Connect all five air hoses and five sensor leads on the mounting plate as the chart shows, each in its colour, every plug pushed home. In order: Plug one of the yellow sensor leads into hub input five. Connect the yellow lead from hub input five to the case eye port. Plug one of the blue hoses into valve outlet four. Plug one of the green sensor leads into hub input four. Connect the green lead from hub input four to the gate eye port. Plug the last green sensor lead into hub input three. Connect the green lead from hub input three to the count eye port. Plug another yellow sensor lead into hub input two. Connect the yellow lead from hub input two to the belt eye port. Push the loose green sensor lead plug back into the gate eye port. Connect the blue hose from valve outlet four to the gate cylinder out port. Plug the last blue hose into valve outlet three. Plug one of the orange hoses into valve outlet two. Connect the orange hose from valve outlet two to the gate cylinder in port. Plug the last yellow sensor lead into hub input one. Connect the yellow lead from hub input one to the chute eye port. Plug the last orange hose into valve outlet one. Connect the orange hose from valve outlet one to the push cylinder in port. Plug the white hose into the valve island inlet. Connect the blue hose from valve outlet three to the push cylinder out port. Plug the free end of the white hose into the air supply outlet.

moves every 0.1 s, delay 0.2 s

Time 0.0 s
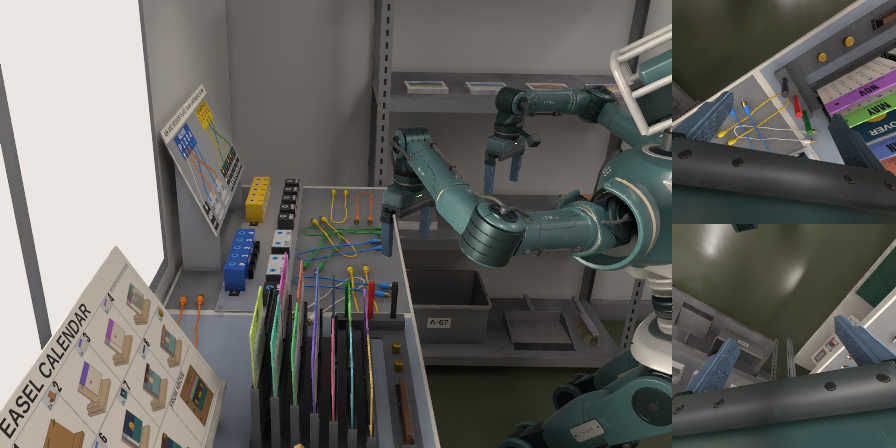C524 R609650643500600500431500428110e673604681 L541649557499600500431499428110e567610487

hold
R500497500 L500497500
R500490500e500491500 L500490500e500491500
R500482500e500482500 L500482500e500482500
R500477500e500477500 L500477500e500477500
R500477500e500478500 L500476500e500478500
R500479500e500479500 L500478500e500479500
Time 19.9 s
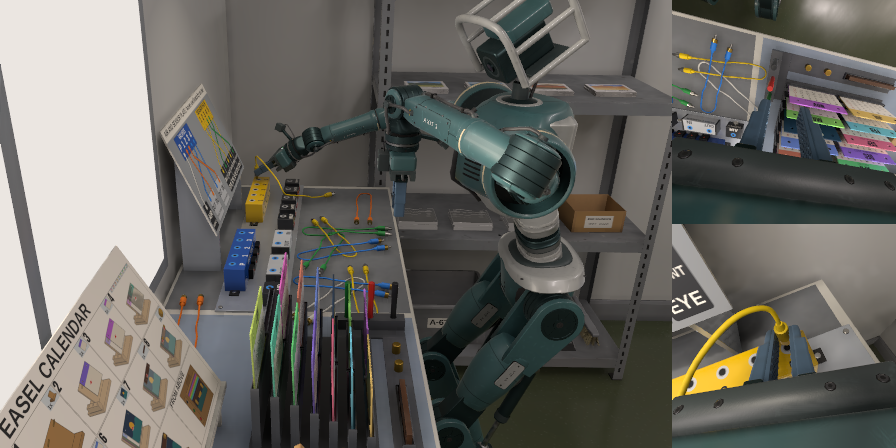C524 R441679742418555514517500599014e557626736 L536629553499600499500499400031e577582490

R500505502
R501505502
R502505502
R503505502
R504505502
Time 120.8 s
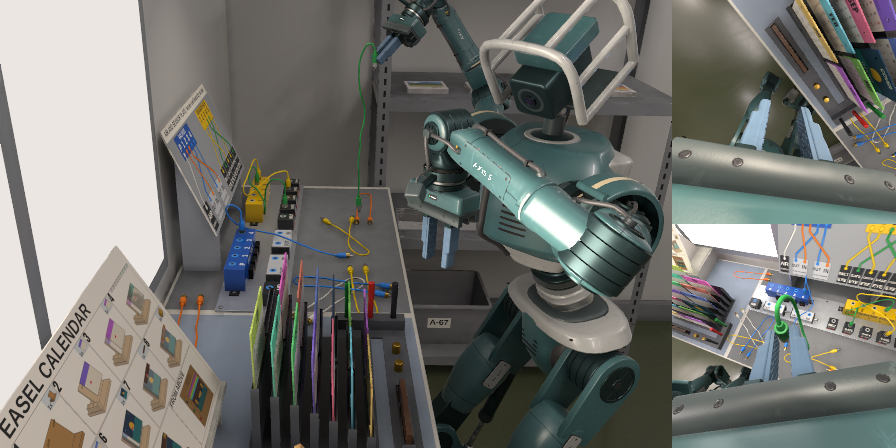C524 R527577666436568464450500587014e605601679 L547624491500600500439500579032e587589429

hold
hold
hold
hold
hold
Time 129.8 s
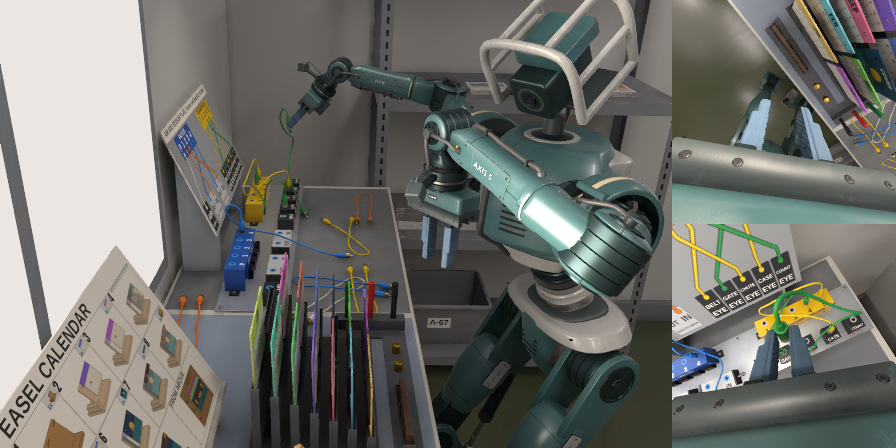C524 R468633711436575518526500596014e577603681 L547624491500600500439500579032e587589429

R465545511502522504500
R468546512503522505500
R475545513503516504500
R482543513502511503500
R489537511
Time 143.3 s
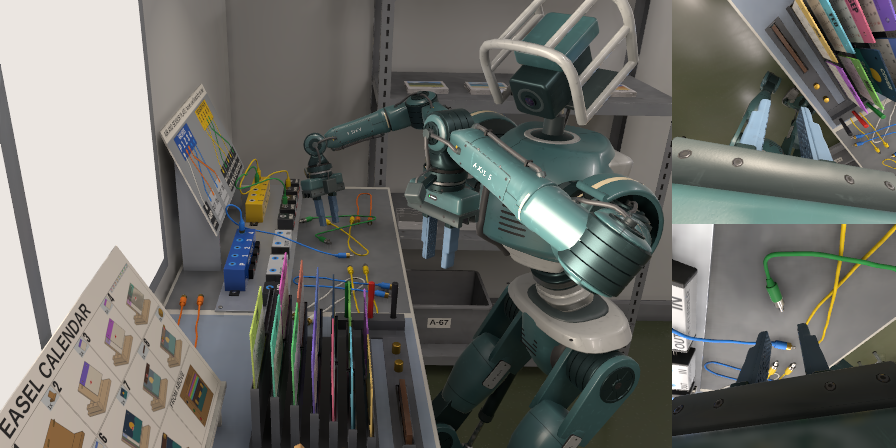C524 R501686660519595474580501561032e561610679 L547624491500600500439500579032e587589429

R489489524498527505500e514495503
R486487531497529506500e513496503
R486489534496530505500
R485490535494529505500
R485494535492529504500
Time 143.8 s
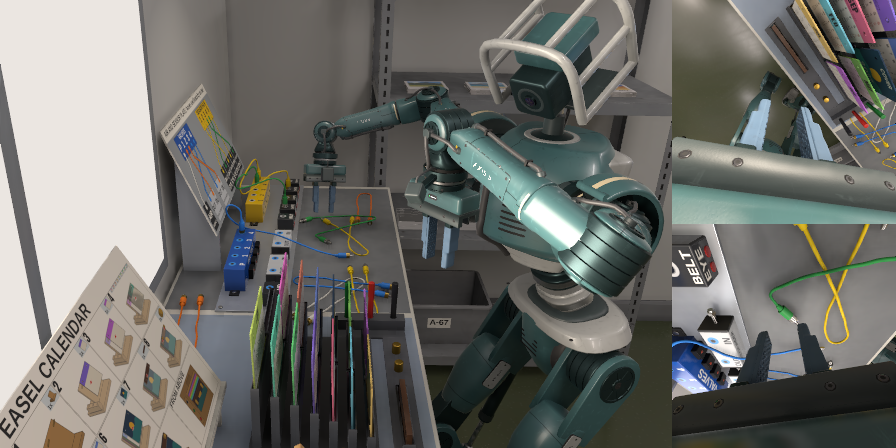C524 R496681672496595468598510516032e568607681 L547624491500600500439500579032e587589429

R485497535491529504500
R486501532490529504500
R487503530488529504500
R489505524487528504500
R490506518485527503500
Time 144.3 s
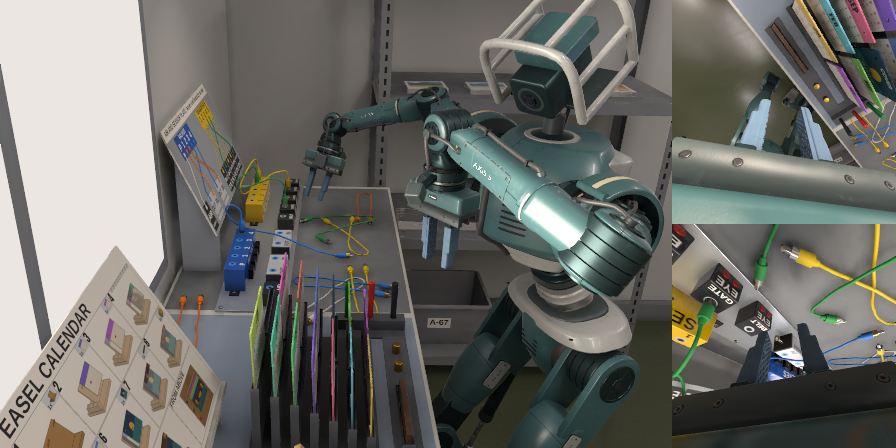C524 R488680691469587462591514460032e569607681 L547624491500600500439500579032e587589429

R493509509485525503500
R495511503486522503500
R498513500490515502500
R499514500495508501500
R500509500
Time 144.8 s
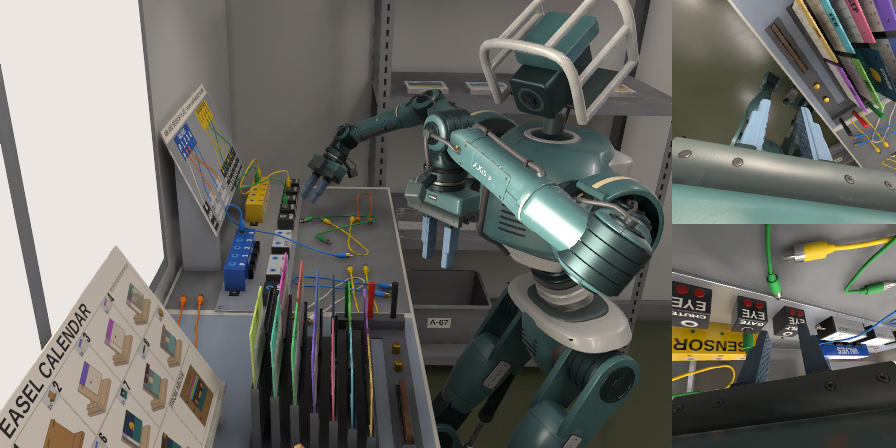C524 R484684697447575460562502421032e567609681 L547624491500600500439500579032e587589429

R500503500
hold
hold
R500503500499499500500
R500508501
R499514502500499500500
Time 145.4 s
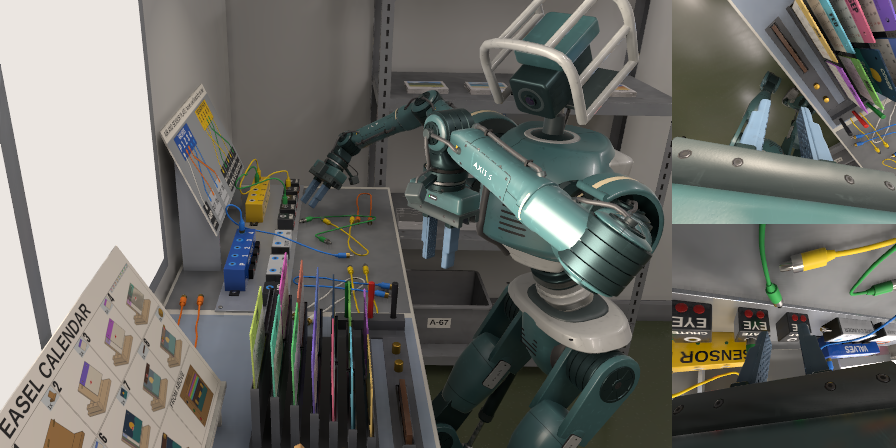C524 R484688697445573460558500419032e567610680 L547624491500600500439500579032e587589429

R500518502
R500520501500499500500
R499520500
R499516500
R500511500
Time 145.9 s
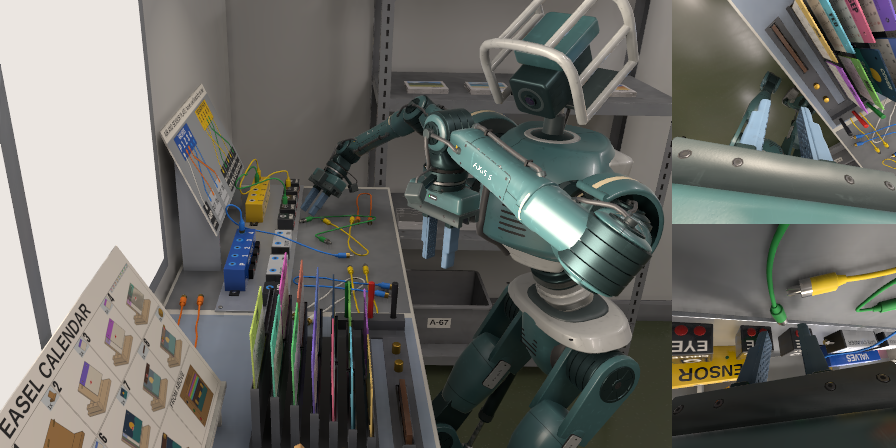C524 R484695698446573459560499420032e560614679 L547624491500600500439500579032e587589429

hold
hold
R500500500
R500500500500500500475
hold
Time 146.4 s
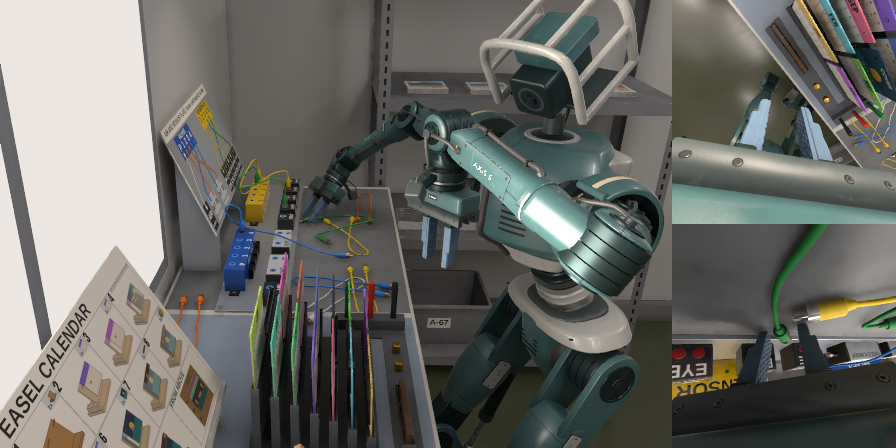C524 R484700698446573459560500420032e557617677 L547624491500600500439500579032e587589429

hold
hold
hold
hold
hold
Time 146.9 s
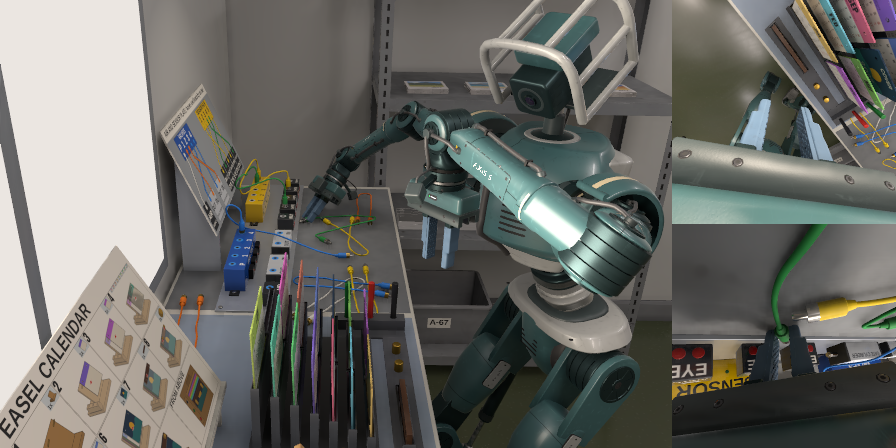C524 R484700698446573459560500420014e557617677 L547624491500600500439500579032e587589429

hold
R500492500
R500481500
R501468501502499501500
R501459501505498502500e531484509
R498458503513493505500e532486507
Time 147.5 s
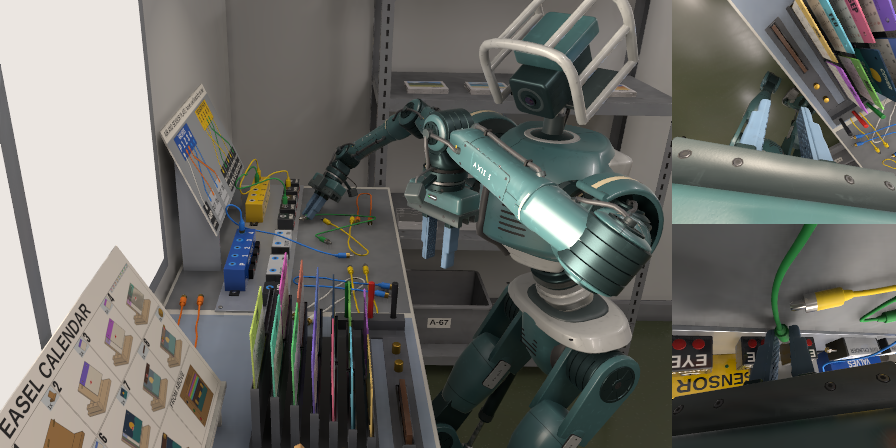C524 R483697698446573459560500420013e559615678 L547624491500600500439500579032e587589429

R493461506521488509500e526485503
R489460508525486509500e518486502
R486458508525486508500
R482456509524487507500
R481456510524488505500
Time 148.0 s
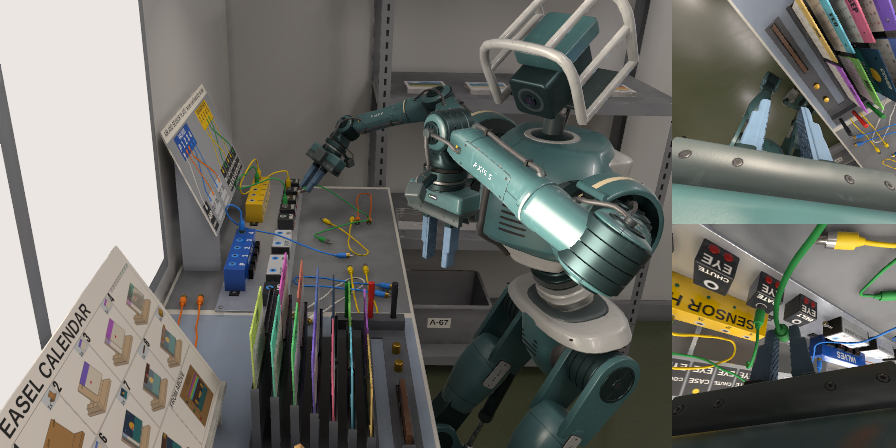C524 R481674700443577472570528435013e574606682 L547624491500600500439500579032e587589429

R480458511524487504500
R478461511525486503500
R476469511526486502500
R476478512527486501500
R476488513528485500500
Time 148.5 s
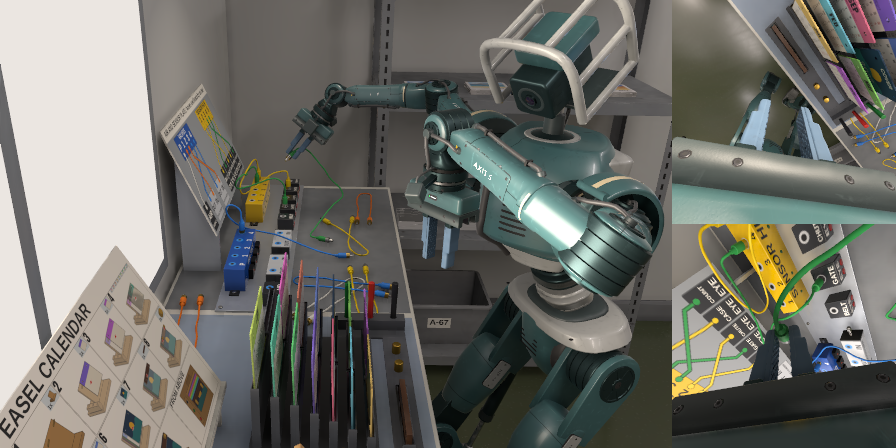C524 R470651706439579492578557475013e572603681 L547624491500600500439500579032e587589429

R476499513529484499500
R475511512529485497500
R476519512528486495500
R477524512528485494500
R480525512528485492500
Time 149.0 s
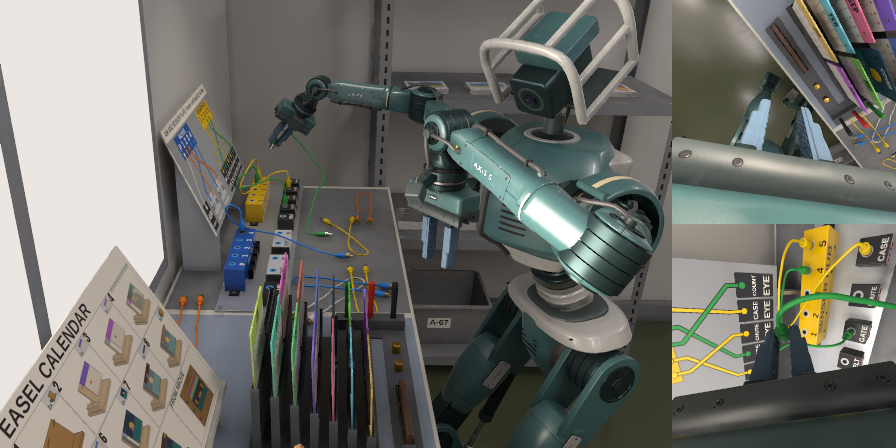C524 R456646712439577516578555530013e561608679 L547624491500600500439500579032e587589429

R482526512529486491500
R485526512527487490500
R488529511523489491500
R490530510517492493500
R493530508509496496500
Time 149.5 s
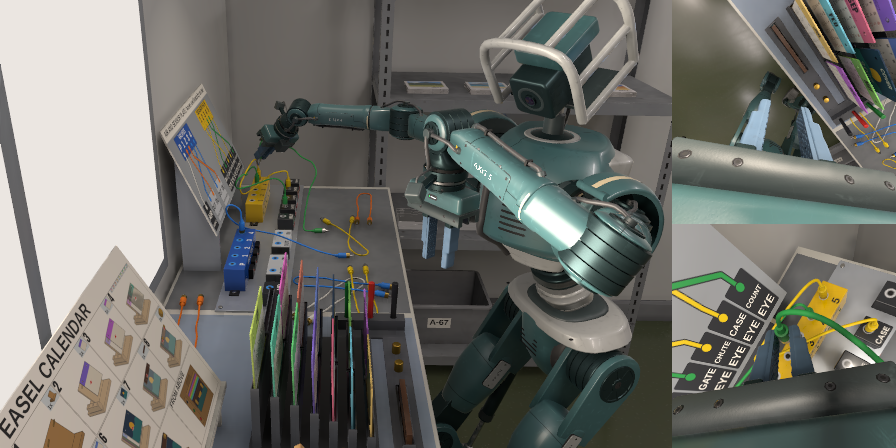C524 R445659718442572540569517570013e548618674 L547624491500600500439500579032e587589429

R495528505
R497522503
R498514502
R499507501
hold
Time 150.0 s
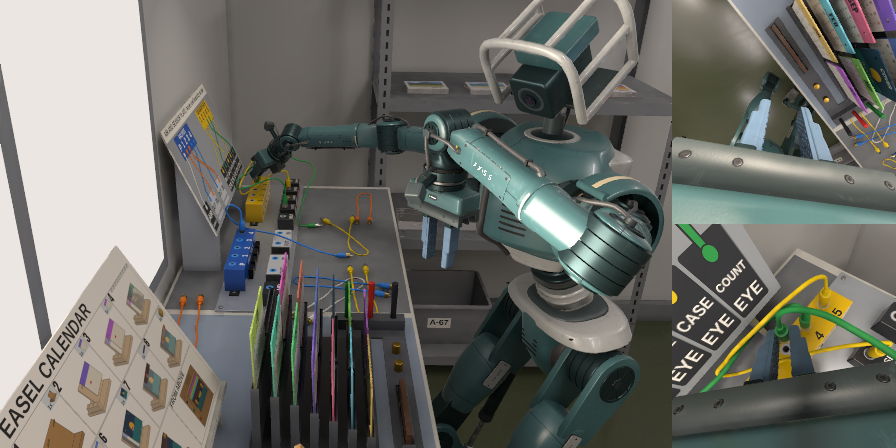C524 R441674722444568546564501577013e541625668 L547624491500600500439500579032e587589429

hold
hold
R500500499500500499500
R501501496499500498500
R502502494498500498500
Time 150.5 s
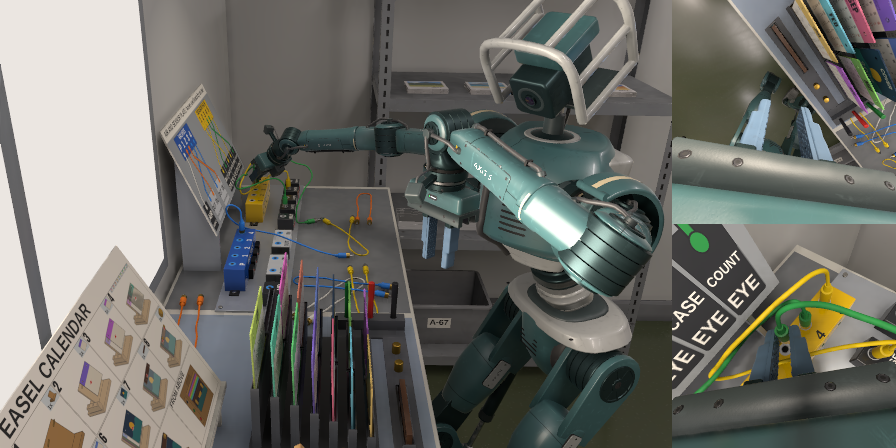C524 R441676722444568547564501577013e540626668 L547624491500600500439500579032e587589429

R502502494498500498500
R501502495499500498500
R500502497499500498500
R500503498
R500504499
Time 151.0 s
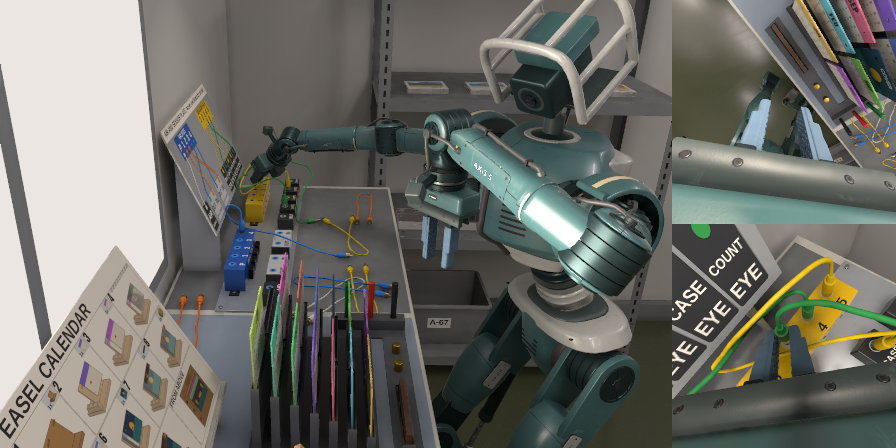C524 R442677720446571545564500577013e540626668 L547624491500600500439500579032e587589429

R500504500
R500503501
R500504501
R500505501
R500501501
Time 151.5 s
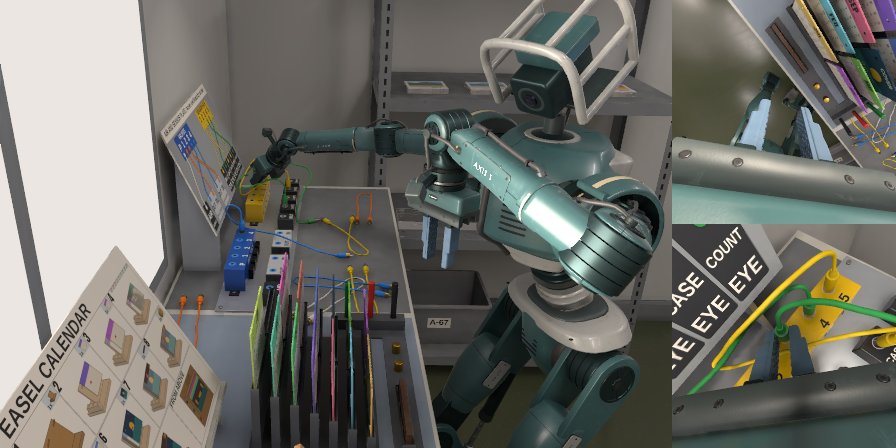C524 R442678719447572545564500577013e540627667 L547624491500600500439500579032e587589429

hold
hold
hold
hold
hold
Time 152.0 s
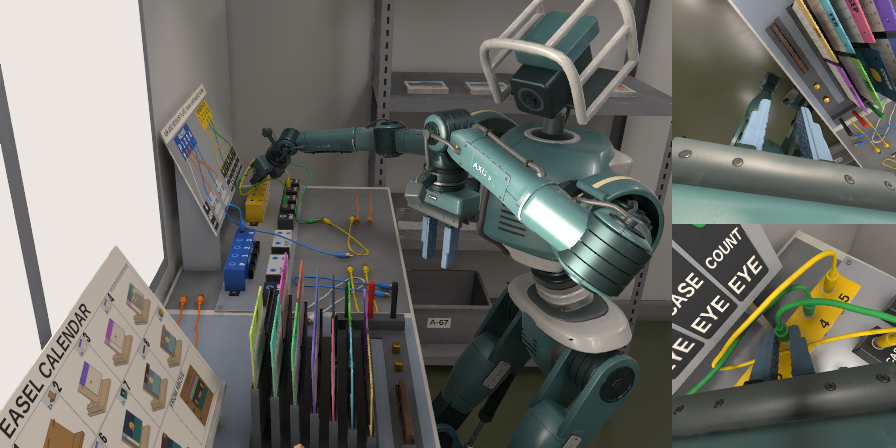C524 R442678719447572544564500577013e540626667 L547624491500600500439500579032e587589429

R500500500
R500498500
R500497501
R500497501
hold
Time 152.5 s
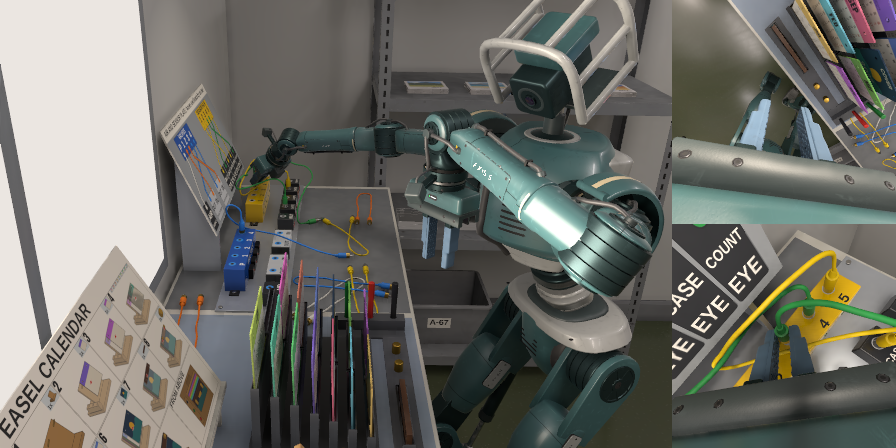C524 R442678719447572545564500577013e540626667 L547624491500600500439500579032e587589429

R500500501
R500501501
R500502500
R500503500
R500503500
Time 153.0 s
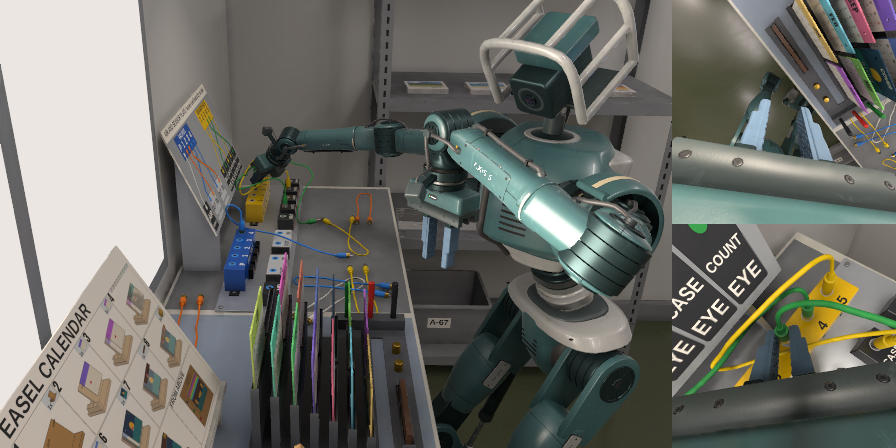C524 R442678720447572545564500577013e540626667 L547624491500600500439500579032e587589429

R500503500
hold
R500500500
hold
hold
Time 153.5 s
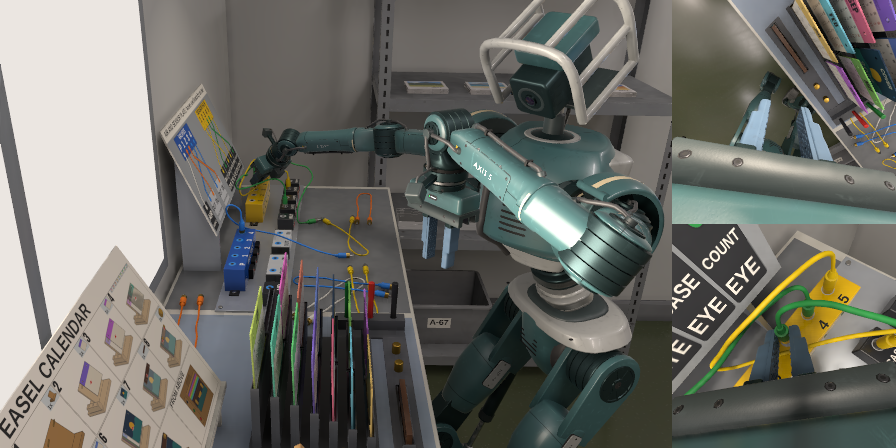C524 R442679720446572545564500577013e539627667 L547624491500600500439500579032e587589429

hold
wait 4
R501502499501501500500
R501503499
R500504500500500500500
R500506500
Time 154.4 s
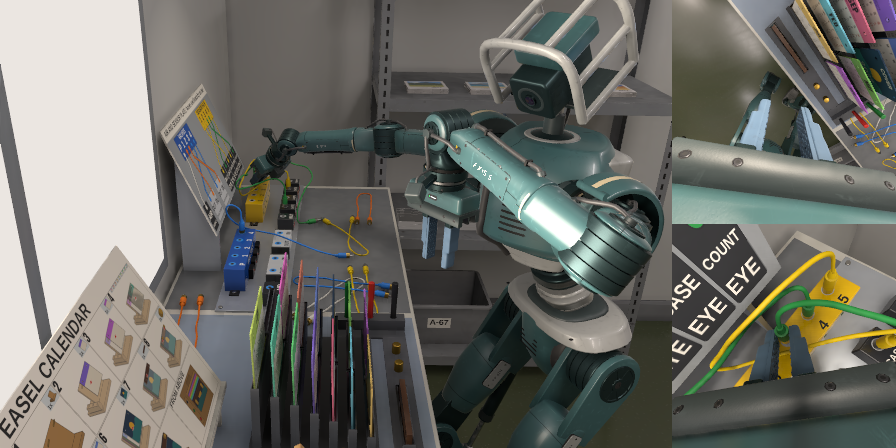C524 R442679720447571545565500576013e539627667 L547624491500600500439500579032e587589429

R500506500
hold
hold
hold
hold
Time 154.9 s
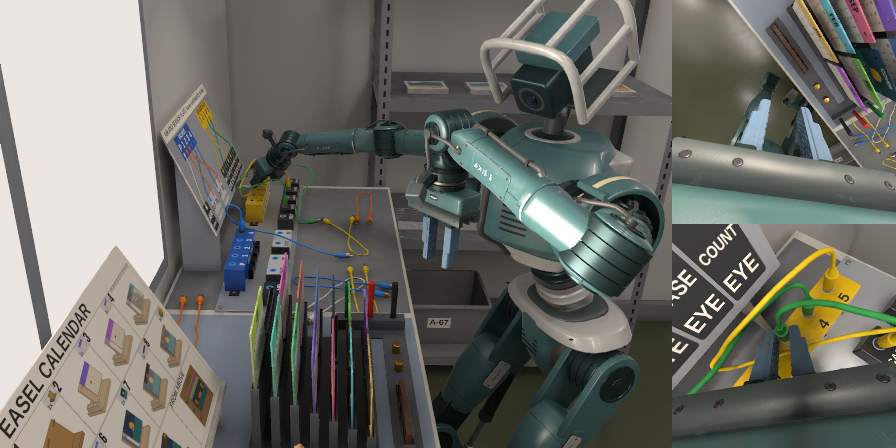C524 R442680720446571546565500576013e539627667 L547624491500600500439500579032e587589429

hold
R500504500
R500506500
R500508499
R500509499
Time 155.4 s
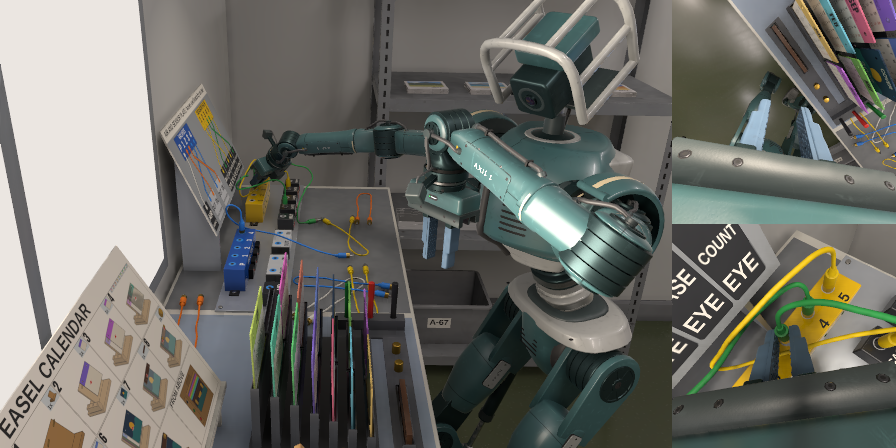C524 R442680720446571546565500576013e539627667 L547624491500600500439500579032e587589429

R500511499
R501512499
R501514499
R500515499
R501514499
